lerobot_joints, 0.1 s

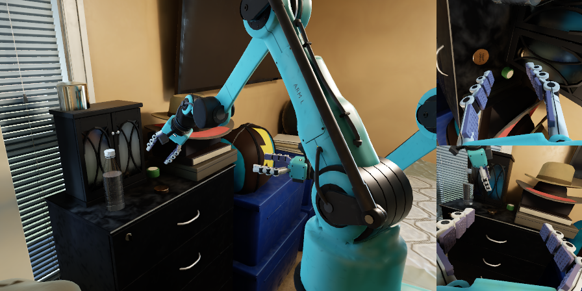R joints -47 73 138 90 53 90, 438 557 151, -17 99 0, 99 17 0, 116. L joints 66 36 133 -19 48 -35, 270 863 173, 6 71 -70, -42 66 63, 64. Torso joints 432. Camera -428 120 498, 78 55 -29, 57 -82 0
{"right_j1.pos": -46.9, "right_j2.pos": 73.0, "right_j3.pos": 137.9, "right_j4.pos": 90.0, "right_j5.pos": 53.0, "right_j6.pos": 89.9, "right_grip.pos": 100, "left_j1.pos": 65.9, "left_j2.pos": 36.1, "left_j3.pos": 133.1, "left_j4.pos": -18.7, "left_j5.pos": 47.8, "left_j6.pos": -35.1, "left_grip.pos": 55, "t1.pos": 431.7}

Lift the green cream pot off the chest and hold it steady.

{"right_j1.pos": -46.9, "right_j2.pos": 73.0, "right_j3.pos": 137.9, "right_j4.pos": 90.1, "right_j5.pos": 53.1, "right_j6.pos": 89.9, "right_grip.pos": 100, "left_j1.pos": 62.8, "left_j2.pos": 43.0, "left_j3.pos": 138.2, "left_j4.pos": -21.6, "left_j5.pos": 45.1, "left_j6.pos": -2.8, "left_grip.pos": 55, "t1.pos": 431.7}
